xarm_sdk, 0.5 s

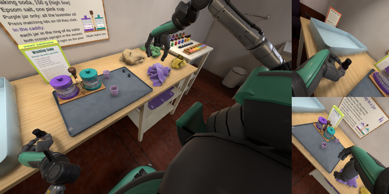R 398 -391 292, 0 0 -100, 97 26 0, 48, tips 15 15 124, 24 78 126, 6 78 125, -10 40 66, -22 39 59. L 487 124 43, 89 -24 -39, -27 -96 -3, 9, tips 15 -31 124, 15 -65 125, 6 -45 62, -10 -43 56, -22 -41 51. Base. Head -42 42. Camera 116 -56 494, 46 -50 -73, -66 -74 8
right.set_servo_cartesian([398.2, -390.8, 292.5, -179.8, 0.2, 105.2])
right.set_gripper_position(426)
right.move_thumb(14.7, 14.8, 124.0)
right.move_index(23.6, 78.2, 125.7)
right.move_middle(5.9, 77.8, 124.7)
right.move_ring(-10.0, 40.4, 65.7)
right.move_little(-21.5, 39.0, 59.4)
left.set_servo_cartesian([487.4, 124.5, 43.4, -176.2, -67.0, -18.9])
left.set_gripper_position(79)
left.move_thumb(14.9, -30.7, 123.7)
left.move_index(15.1, -64.6, 124.8)
left.move_middle(6.4, -44.8, 62.3)
left.move_ring(-10.1, -43.2, 55.7)
left.move_little(-21.8, -41.4, 51.2)
base.move(0.0, 0.0, 0.0)
head.move(-42.0, 42.1)

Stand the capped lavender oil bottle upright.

right.set_servo_cartesian([398.0, -391.1, 292.4, -179.8, 0.2, 105.2])
right.set_gripper_position(425)
right.move_thumb(14.8, 14.9, 124.0)
right.move_little(-21.6, 39.0, 60.0)
left.set_servo_cartesian([487.0, 124.8, 31.5, -176.2, -67.0, -18.9])
left.set_gripper_position(0)
left.move_thumb(19.0, -62.7, 109.7)
left.move_index(21.2, -32.9, 110.1)
left.move_middle(6.4, -44.8, 62.2)
left.move_ring(-10.2, -43.5, 55.4)
left.move_little(-21.2, -40.6, 51.3)
base.move(-0.1, -0.1, 0.0)
